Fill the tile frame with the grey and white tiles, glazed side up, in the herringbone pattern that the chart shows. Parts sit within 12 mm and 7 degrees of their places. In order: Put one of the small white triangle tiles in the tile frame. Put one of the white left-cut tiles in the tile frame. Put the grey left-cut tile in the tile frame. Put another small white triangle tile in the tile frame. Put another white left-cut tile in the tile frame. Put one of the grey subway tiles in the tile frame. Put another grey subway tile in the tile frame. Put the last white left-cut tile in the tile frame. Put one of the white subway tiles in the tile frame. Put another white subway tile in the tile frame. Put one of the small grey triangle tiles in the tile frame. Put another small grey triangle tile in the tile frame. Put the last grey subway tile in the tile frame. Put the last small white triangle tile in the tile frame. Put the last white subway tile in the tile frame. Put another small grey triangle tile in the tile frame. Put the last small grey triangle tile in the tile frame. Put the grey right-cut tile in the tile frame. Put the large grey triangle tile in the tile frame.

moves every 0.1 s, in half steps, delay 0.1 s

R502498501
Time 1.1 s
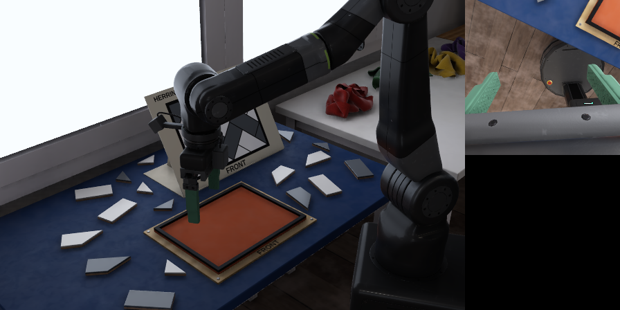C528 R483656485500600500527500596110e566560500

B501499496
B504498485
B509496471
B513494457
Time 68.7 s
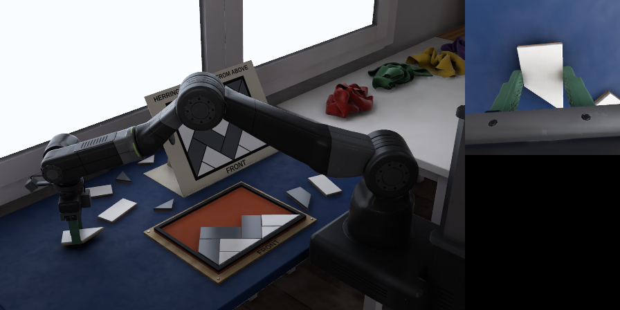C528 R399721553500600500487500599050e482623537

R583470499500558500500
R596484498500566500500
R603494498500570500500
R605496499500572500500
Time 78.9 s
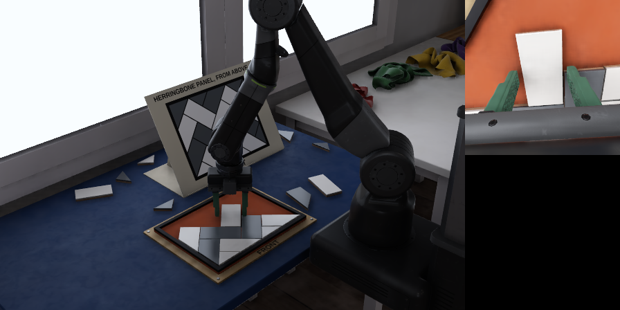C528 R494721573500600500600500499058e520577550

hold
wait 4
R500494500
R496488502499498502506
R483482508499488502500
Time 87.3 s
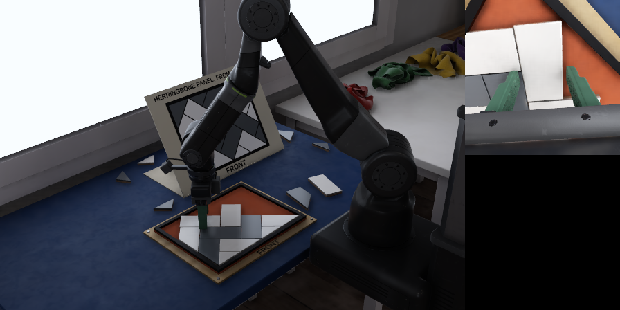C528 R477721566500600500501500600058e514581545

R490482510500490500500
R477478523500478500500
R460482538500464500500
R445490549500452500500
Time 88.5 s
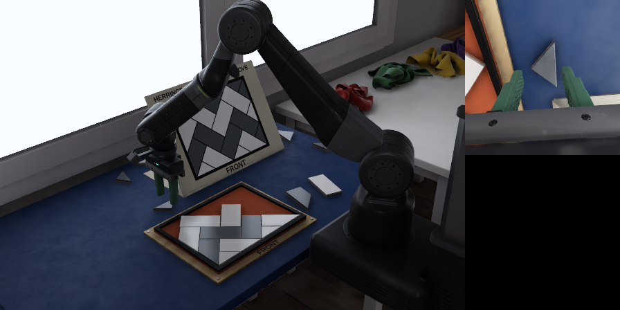C528 R451719589500600500431500573048e505592558

hold
hold
hold
R503510499
R503520499
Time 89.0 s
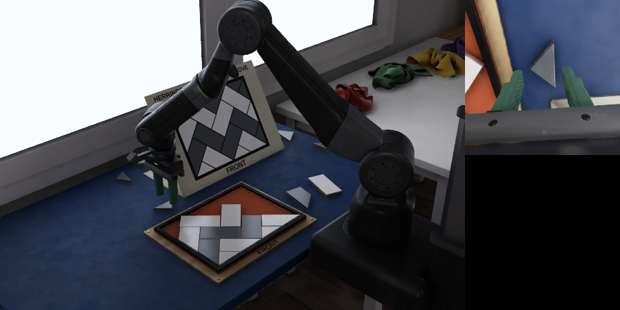C528 R451719589500600500431500572048e504592558

R503526499
R503522499
R503514499
R503506499
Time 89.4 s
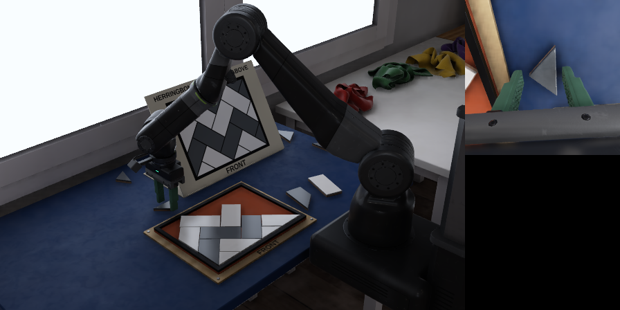C528 R451725589501600500431500572048e502595559

hold
R502500501
R502498501500502500481
hold
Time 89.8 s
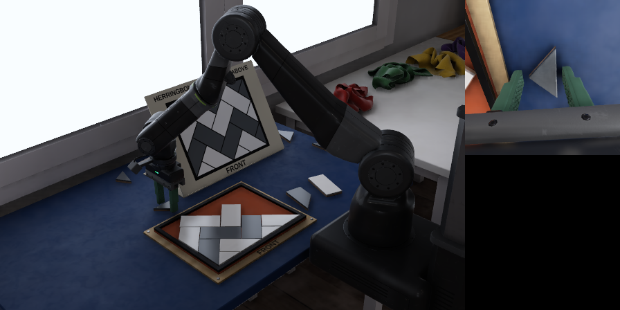C528 R451726589501600500431500573048e501596559

hold
hold
hold
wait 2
R503490499
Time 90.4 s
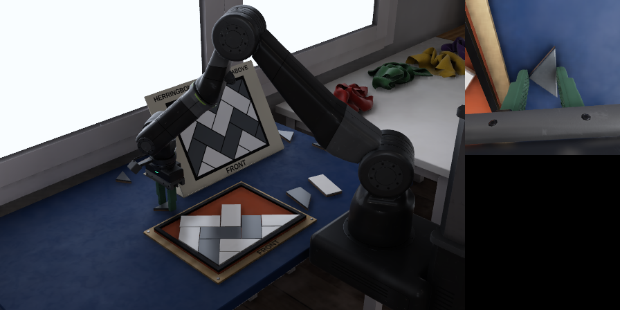C528 R451726589501600500432500573034e501596559

R503482499
R504468501
R506460499
R516466491
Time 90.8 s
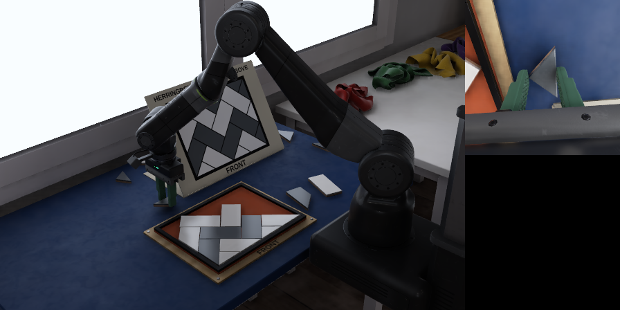C528 R451721589500600500432500573034e503593558

R531480483500498500500
R550492469
R566500460
R570504458500498500500
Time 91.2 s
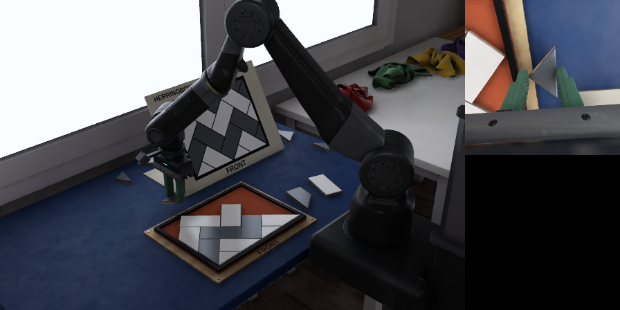C528 R459717584500600500431500572034e508587556

R565504462
R548504472
R530502484
R514500493
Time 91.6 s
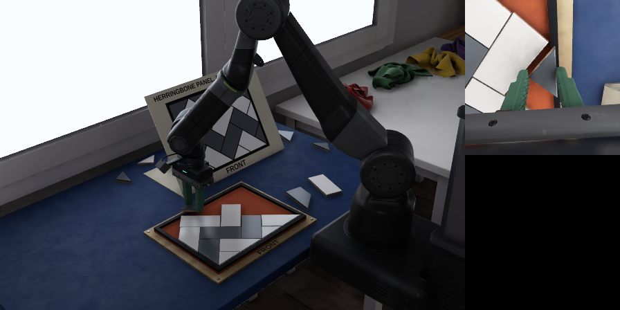C528 R471719577500600500430500572034e513582551

hold
hold
hold
R501502498
R501506498
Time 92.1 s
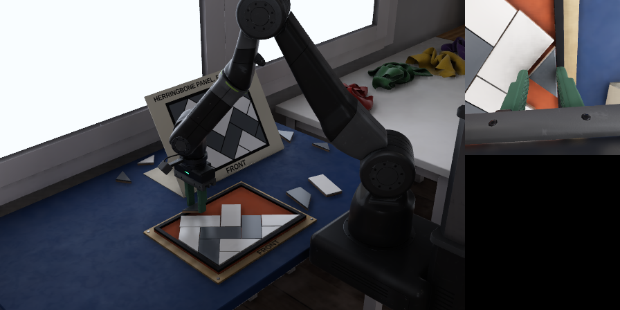C528 R471719576501600500430500572034e514582551

R501508498
R503508499
R503506499
R503504499499500502510
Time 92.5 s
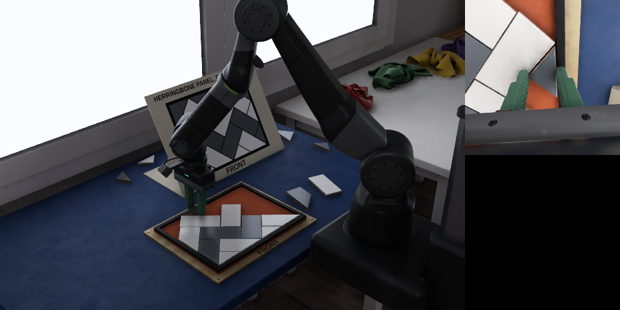C528 R471721576501600500430500572034e512583551

R503502499499500502508
hold
hold
hold
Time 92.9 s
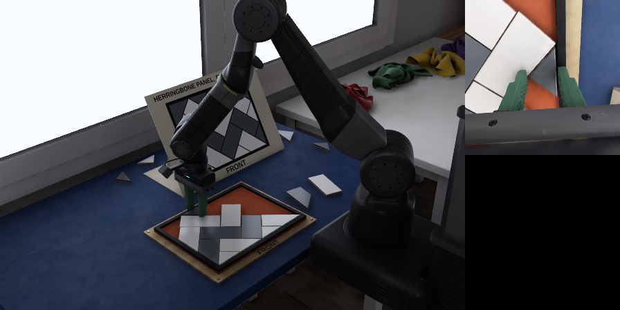C528 R471721576500600500430500572042e512583551

hold
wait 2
R503494499
R499488502500502500506
R485482504500510500500
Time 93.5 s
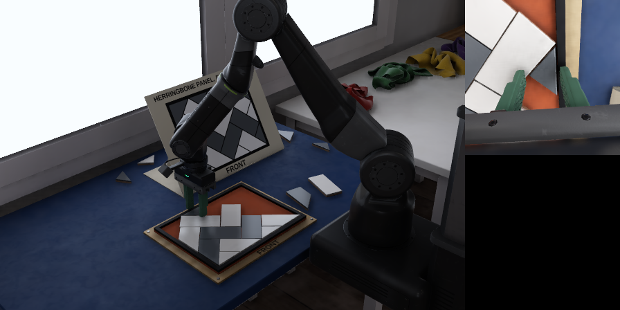C528 R471721576500600500431500572042e512583551

R469478510500522500500
R447480517500538500500
R427486525500550500500
R415494536500558500500
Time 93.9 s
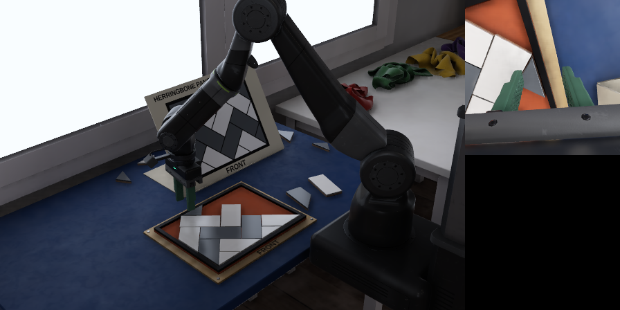C528 R462717579500600500448500585048e512583552

R414498545502564501500
R415498551502566501500
R417498555500566500500
R421498563500564500500
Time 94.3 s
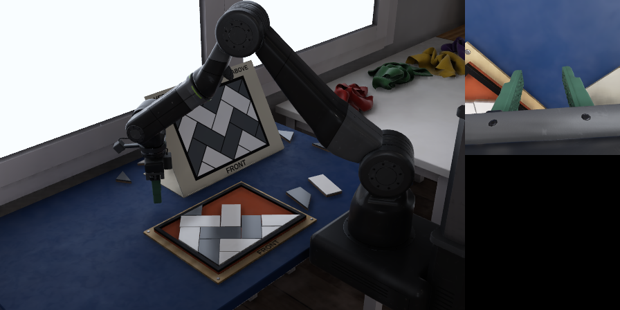C528 R442716589500600500494500600048e503593556

R427500569502564501500
R433500573501566503500
R437500578501566503500
R442504582500564500500
